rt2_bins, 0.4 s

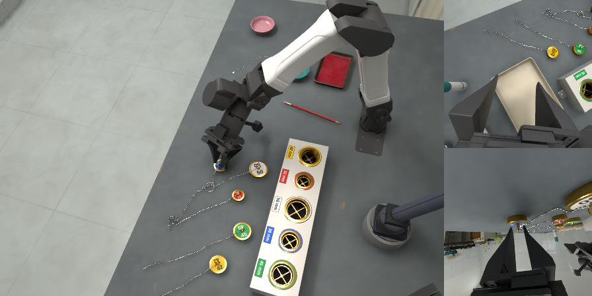R 429 -60 27, 28 69 -67, -94 35 -2, 21. L 319 353 111, 50 -32 -80, -61 -79 -6, 75. Camera 211 369 891, 22 -47 -86, -95 -30 -8

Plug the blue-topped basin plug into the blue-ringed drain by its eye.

0 128 128 128 128 128 129 255 128 128 128 128 128 128 0
